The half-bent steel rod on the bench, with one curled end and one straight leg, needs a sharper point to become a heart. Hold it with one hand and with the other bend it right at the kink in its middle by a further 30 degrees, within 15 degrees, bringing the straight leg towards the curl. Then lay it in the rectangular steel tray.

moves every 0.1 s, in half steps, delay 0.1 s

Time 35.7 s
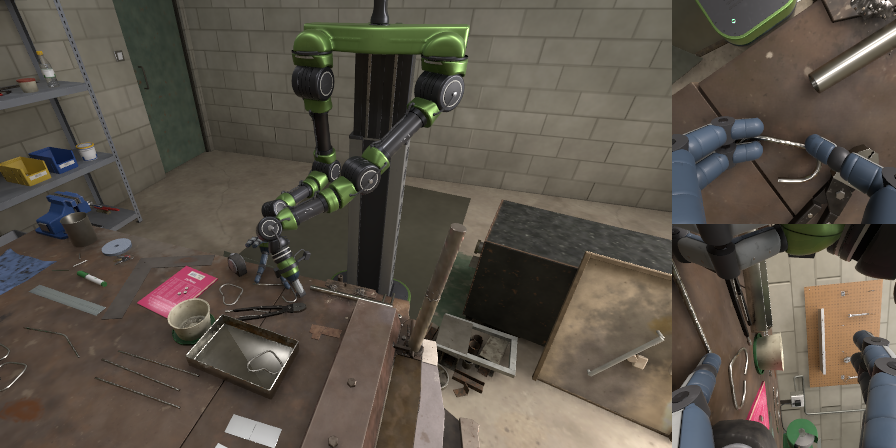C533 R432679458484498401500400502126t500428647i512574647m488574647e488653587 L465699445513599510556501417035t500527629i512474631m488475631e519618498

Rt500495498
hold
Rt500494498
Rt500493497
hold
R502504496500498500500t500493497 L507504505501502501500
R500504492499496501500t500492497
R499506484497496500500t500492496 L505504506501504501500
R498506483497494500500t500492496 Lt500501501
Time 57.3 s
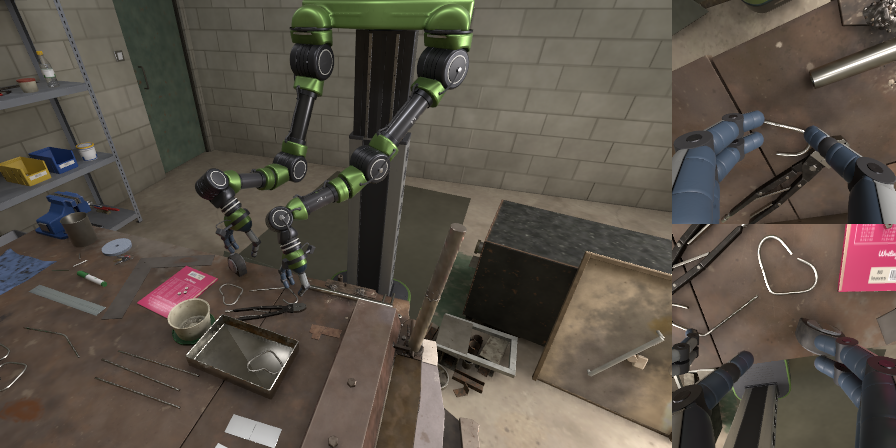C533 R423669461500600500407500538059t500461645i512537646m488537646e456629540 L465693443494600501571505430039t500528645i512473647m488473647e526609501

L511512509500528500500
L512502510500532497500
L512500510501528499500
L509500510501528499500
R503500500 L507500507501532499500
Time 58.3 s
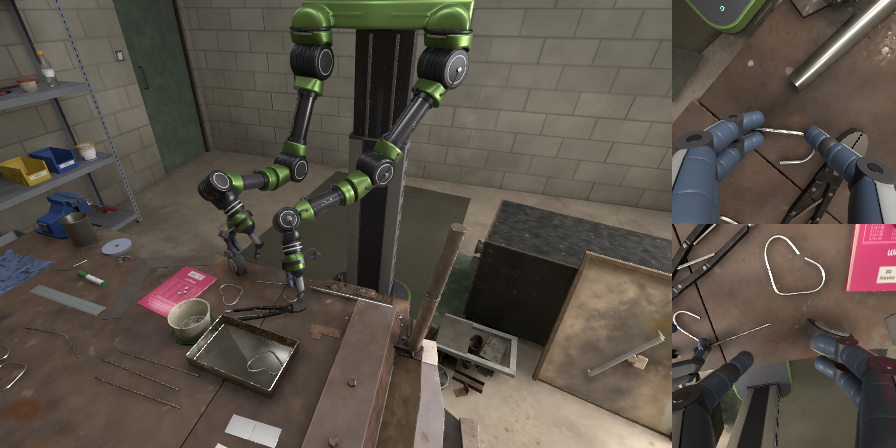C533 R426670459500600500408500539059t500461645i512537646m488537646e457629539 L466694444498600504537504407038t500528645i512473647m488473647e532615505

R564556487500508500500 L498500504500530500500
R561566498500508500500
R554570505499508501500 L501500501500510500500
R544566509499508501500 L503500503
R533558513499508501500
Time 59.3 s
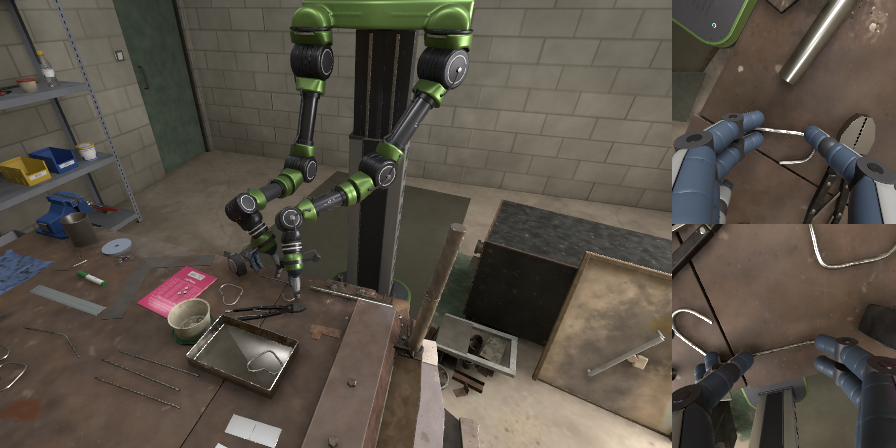C533 R441688459499600501411499546059t500461645i512537646m488537646e465633546 L466695444499600504522504402039t500528645i512473647m488473647e534617506

hold
hold
R504514504t500501500 L503498506499498501500
R504526507499500499500t500504500i500497500m500497500 L502496509497494500500
R505536509t500501500i500500501m500500501
R503534506499498499500t500504500i500497500m500497500
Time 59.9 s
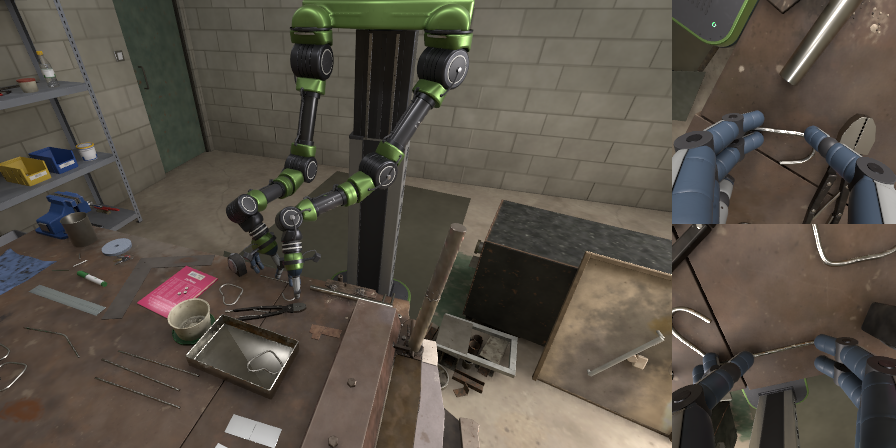C533 R442690459500600500411499546056t500463645i512536646m488536646e465633546 L466694445499600503523504403039t500528645i512473647m488473647e534618507

R503526503500488500500t500499500i500499500m500499500 L504498504499502499500
R501516501500478500500i500499500m500499500 L504502504497504500500
R503510500500478500500t500499500 L504504504
R503510503 L504508502
R503510503 L504508502500502500500
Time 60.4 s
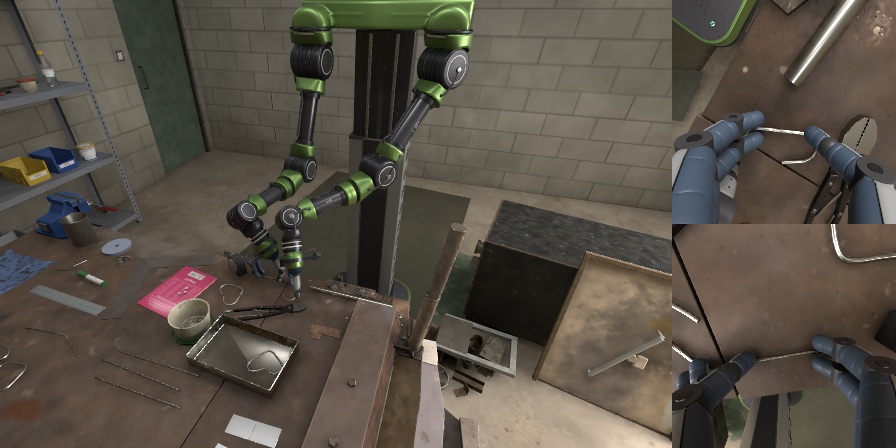C533 R442695460500600500408500539055t500463645i512535647m488535647e465632545 L466695446499600502523502403039t500528645i512473647m488473647e534618507

R501510501 L504510502
Lm500500499
R501510501m500501500
hold
Ri500501500
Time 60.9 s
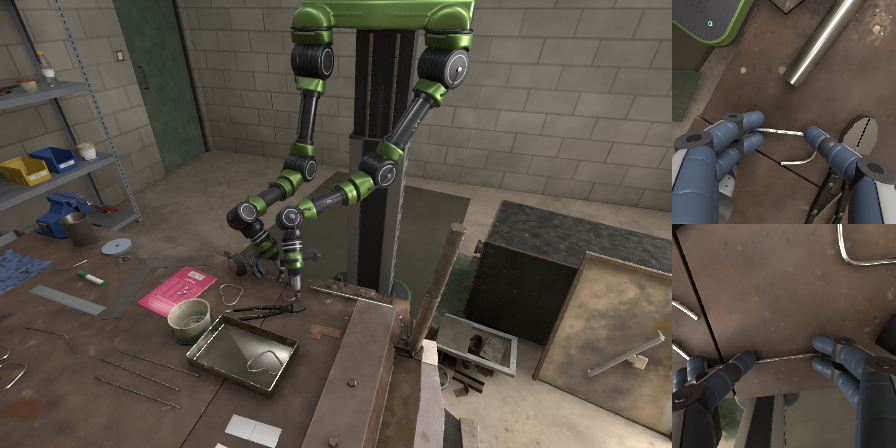C533 R442695460500600500407500537055t500464645i512536646m488536646e464632544 L466695445499600501522502402038t500528645i512472647m488473646e534618507

hold
Lt500501501
R501510501 Li500501499
R503514503497500500500t500499501 L503512503502500496500
R503518503494498503500 L501516504500500492500
R503518503494496503500 L501516504500504492500t500502501
R501518501496494501500m500500501 L501516504500506494500
R501518501499492501500 L503516503501510499500i500499501m500500501
R501518501500490500500 L503516503503510500500t500502501
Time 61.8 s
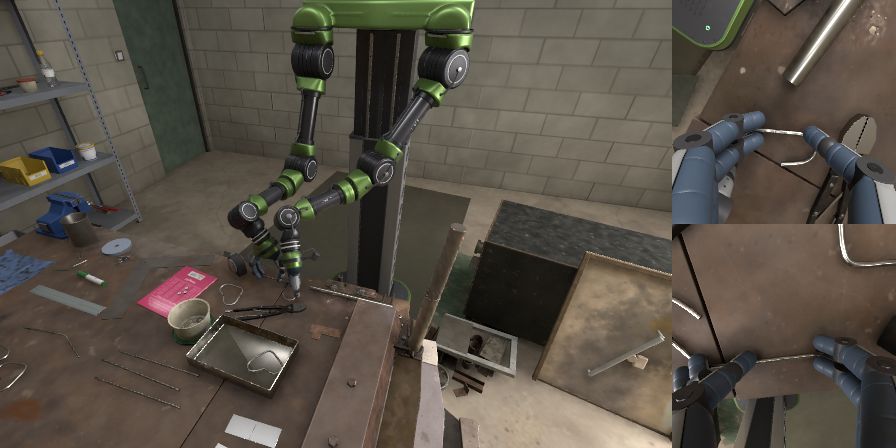C533 R442695460499600497407500536055t500464645i512536646m488536646e465632545 L466695445503600500521499402037t500527645i512474646m488473646e532616506

Ri500499501
Rt500498501 Lm500499501
R501518501m500499502 Lt500503501m500499501
R501518501500490500500t500497500 Li500499500
hold
Ri500499500
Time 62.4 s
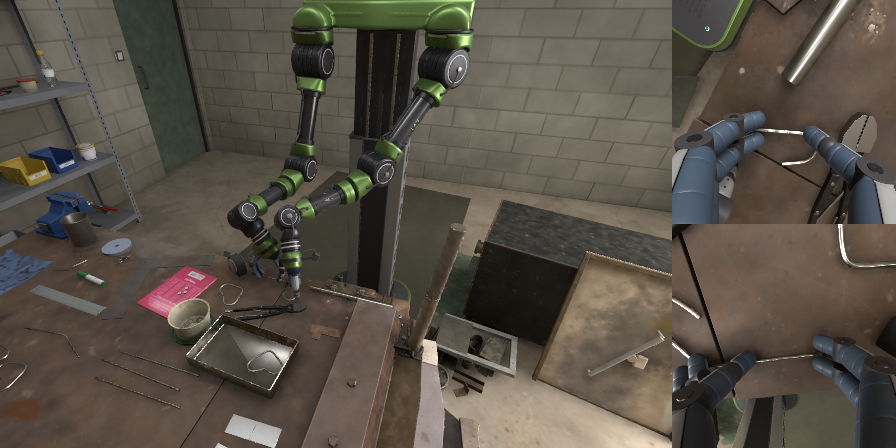C533 R442695460499600498407500536055t500463645i512536647m488535646e465632545 L466695445502600500520500402037t500528645i512473646m488474646e532616507

Lt500503502m500498502
R503518500499488499500 L503516503501510499500
R503518500499486499500 L503516503501512499500t500504502
L503518503503514497500
R503518500499484499500 L503518503503516497500m500497501
R503518500499482499500 L503518503503518497500t500504501
R504518499499480499500m500501502
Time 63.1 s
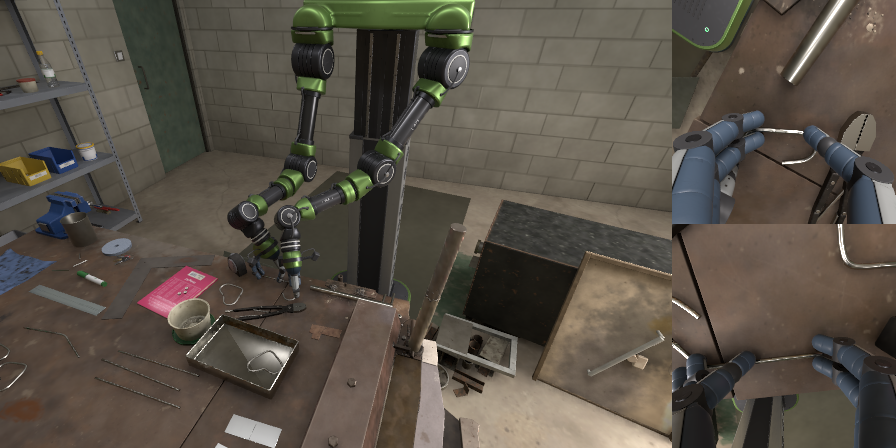C533 R442695460499600498406499535055t500463645i512535647m488535646e465632545 L466695445503600500519500402038t500528646i512473647m488474647e532616507

Ri500501500
R504518502 L505518506503512500500
Rt500497501
Rm500500501 Lt500500501m500497501
Lt500499500
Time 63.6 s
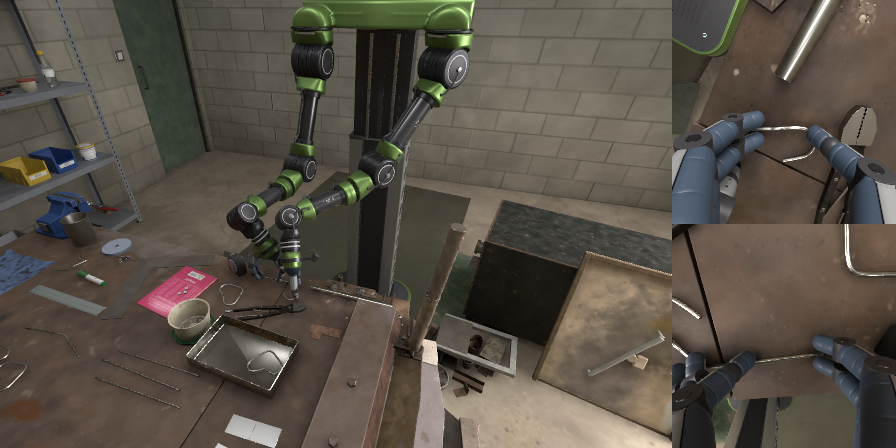C533 R442695459498600498405499530055t500464645i512536647m488536647e464632544 L465695445502600500512499401041t500531646i512473647m488473647e534618507

hold
L505516506503502497500i500503500m500501500
R504518504499496499500m500499501 L505506506503498497500t500493498i500504499m500504499
L504498507500492497500t500486496i500509498m500509498
R503518506500498500500 L507494510500480497500t500481495i500511497m500513497
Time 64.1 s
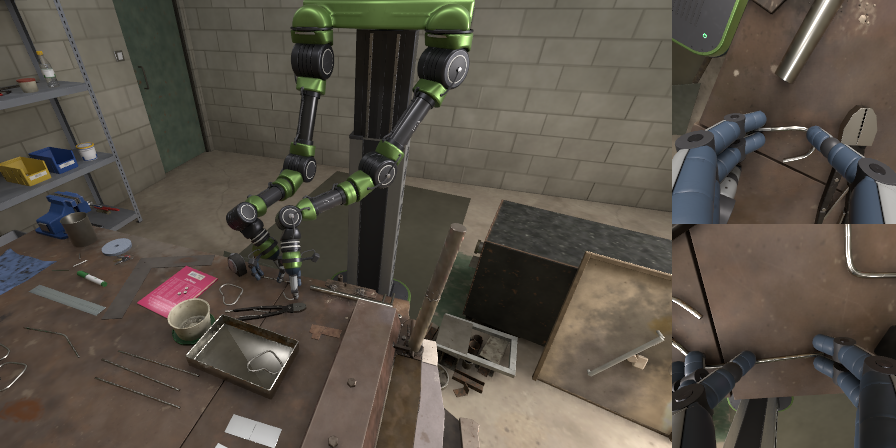C533 R442695459499600498405500530056t500463646i512536647m488536646e464632544 L466695445503600500514500401033t500527645i512477646m488477646e534618507

L505490512499468499500
L505490512500468500500t500495498i500503499m500503499
L505496512500474500500t500510504i500492503m500491503
L505502512i500491503
L504504507500496500500m500492502
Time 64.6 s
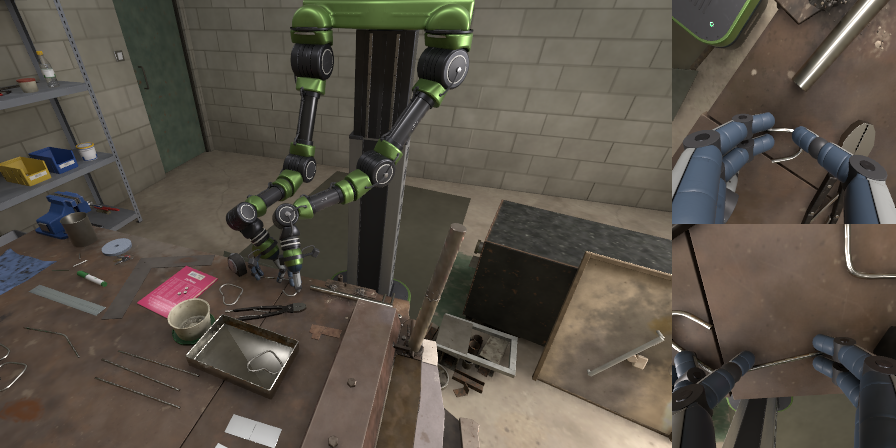C533 R441695459499600498404500530056t500463646i512536647m488536646e464632544 L466694447503600500530499405026t500522644i512478646m488479646e532617507

Lt500504501m500496501
Lm500498500
hold
R501500501500500500500
hold
hold
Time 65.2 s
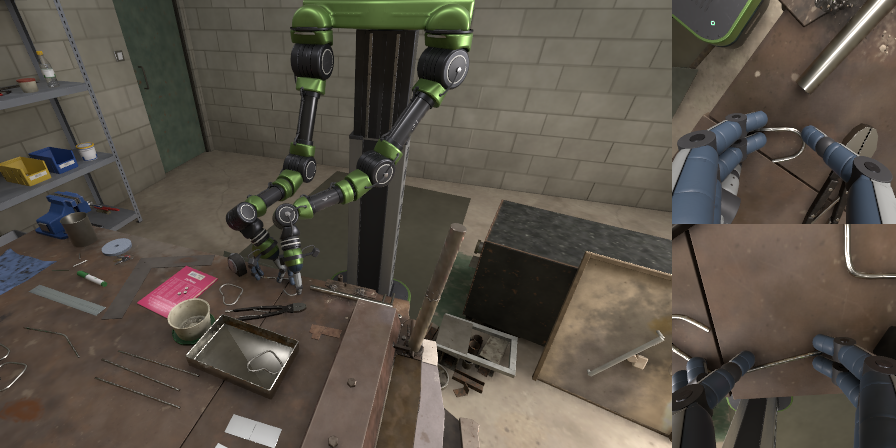C533 R441695459499600498405499530056t500462646i512536647m488535647e464632544 L466694447503600500530499405033t500526646i512476647m488476647e532617508

L503498503
hold
R501502504500498500500t500500499 L503498506500498500500
R495502507500492500500t500502500 L502500511500492500500
R491500511499486499500 L499500517500484500500
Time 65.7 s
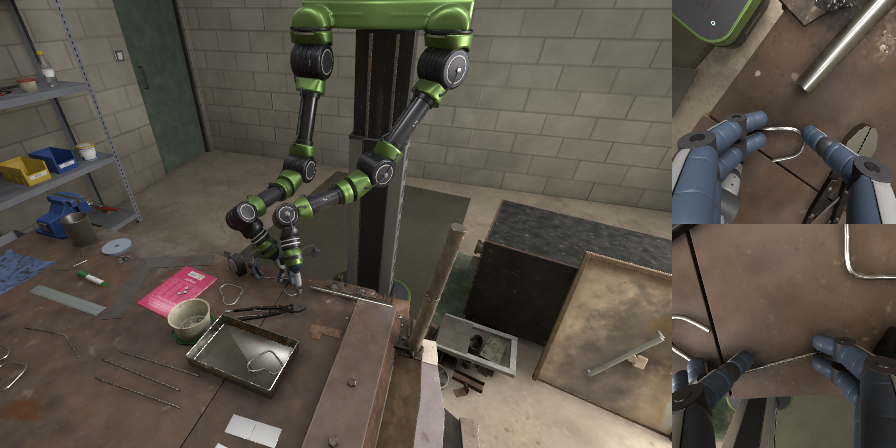C533 R441695459499600498404499529057t500461646i512536647m488535647e464632544 L466694448503600500531499405033t500526646i512476647m488476647e532617508

R487500515499482499500t500502500m500501500 L499500523500480500500
R487500515499480499500m500502500 L499500525500478500500
R491500511 L497500527500478500500
R497500506500490500500m500502500 L498500524500480500500
R500504503499492501500 L499502517500492500500
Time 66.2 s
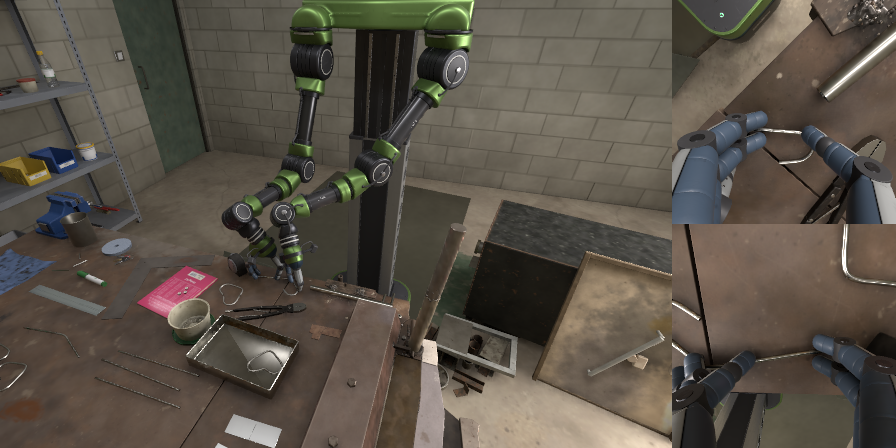C533 R439695461500600497402500518055t500463646i512536647m488535647e463632543 L465694452503600501544499410033t500526646i512476647m488476647e530616509

R503506500499492501500 L502504509500504500500
R504506499500496500500 L503506500500512500500
R506506497500502500500m500502500 L505504493500516500500
R506506495500510500500 L505504485500520500500
R509506492500516500500 L504504478499524499500
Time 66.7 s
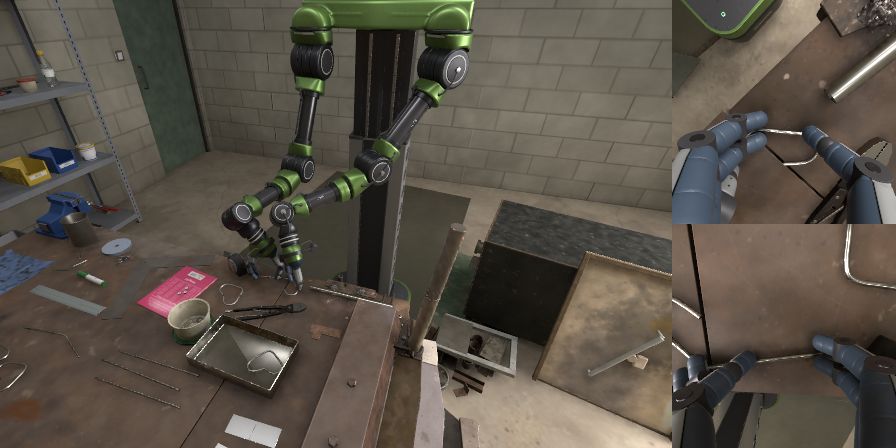C533 R439695461499600498402500518056t500464646i512536647m488537646e463631543 L465695452503600501540500408034t500527646i512476647m488476646e530616509

R510506491500520500500 L504504472499526499500
R510506491499520499500t500499500 L503502473499526499500t500498500m500499501
R509506492497518500500m500499500 L504502478500522500500
R507504493497514500500 L505502485500518500500
Lm500498501
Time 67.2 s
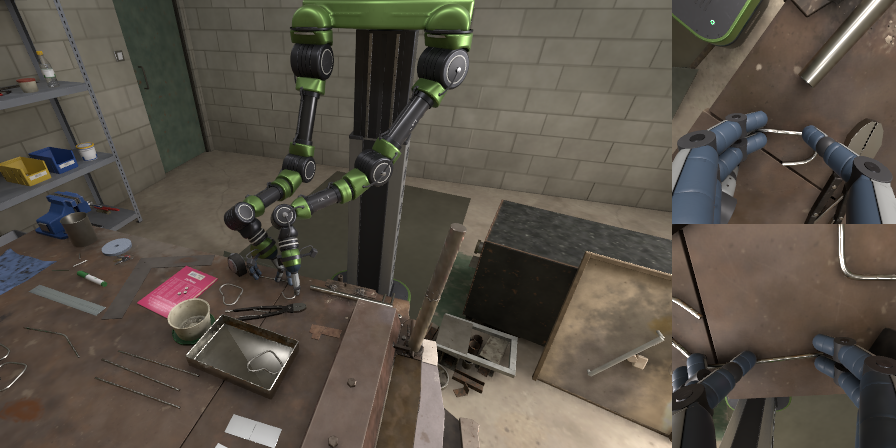C533 R440695459499600497405500530056t500464645i512536647m488537646e464632544 L465695447503600500528499404033t500526646i512476647m488476646e531615507

Lt500498499
Rm500498501
Rt500498500 L504502502
hold
hold
R503510500m500497501 L506506503
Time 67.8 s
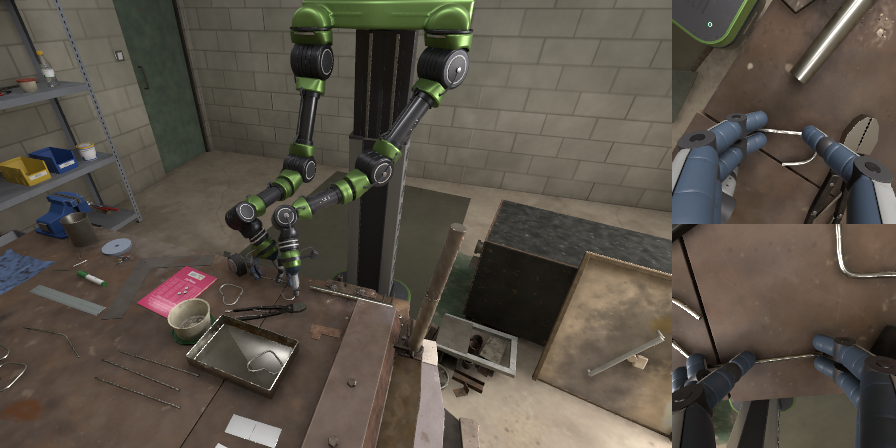C533 R440695459499600497405499532057t500462645i512536647m488537646e464632544 L465695446503600500526499403033t500526645i512476647m488476647e531615507

R503512500 L504510504
R503516500 L504514504
R504518499 L504516504
R503518497499496499500t500501500 L504516504500506500500m500497501
R503518497500494497500m500496501 L506514503499508499500t500497500
R501518499500492497500 L506514503500510497500
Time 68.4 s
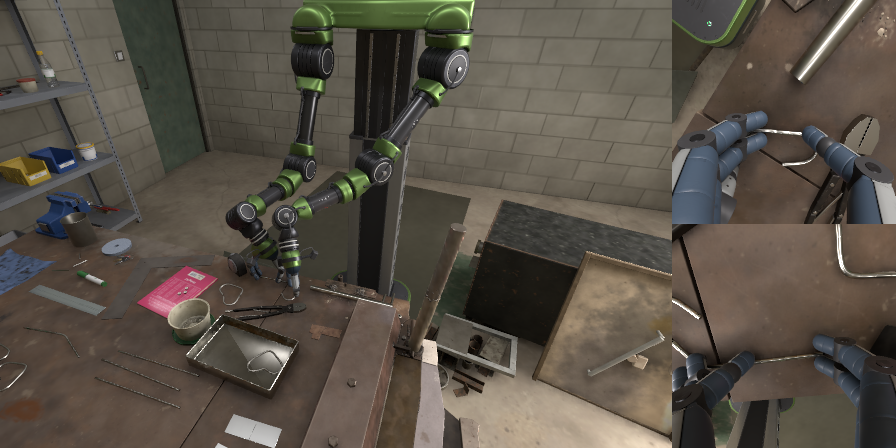C533 R441695459498600497405499532057t500463645i512536647m488537646e464632544 L465695446502600500526499403033t500526645i512476647m488476646e531615506

R501518499499490499500 L506514503500512497500
Rm500495501
L504514504m500497502
hold
Rt500501501m500495501
Rm500494501
hold
L504516504
R501518499499490499500 L504516504501512499500m500496502
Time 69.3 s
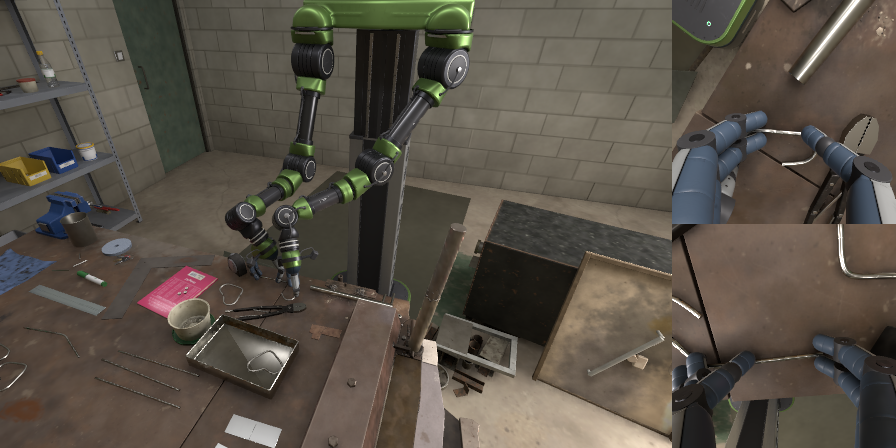C533 R441695459499600498405500531057t500463646i512536647m488537646e464632543 L465695446503600500525499403033t500526646i512475647m488476646e531615506

R503518497500488500500m500493501 L504518504501514499500
R503518497500486500500 L504518504501516499500
R503518497499484501500 L504520504501518499500t500498499
R503520497497482500500 L504518504501520499500
Rm500492500
L504518504500522497500
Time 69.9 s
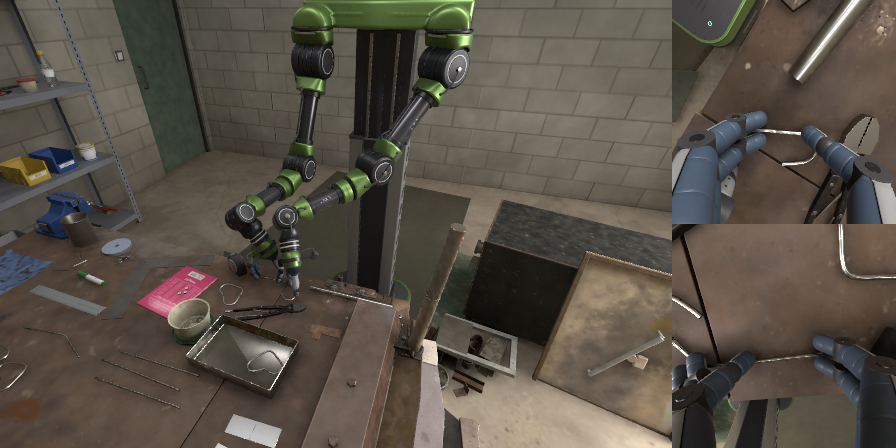C533 R441695459499600498405499531057t500463646i512536647m488537647e464632543 L465695446502600501525500403033t500526645i512475647m488476646e531615506

hold
Rt500501500m500491500 Lm500496503
hold
Lt500497500
hold
Rm500490501
R502518496499480499500 L504520504500524497500
R503518494499478499500 Lm500495502
R503518494499476499500t500502500 L504520504500526497500
R503518494497474500500m500490500 L504520504500528497500
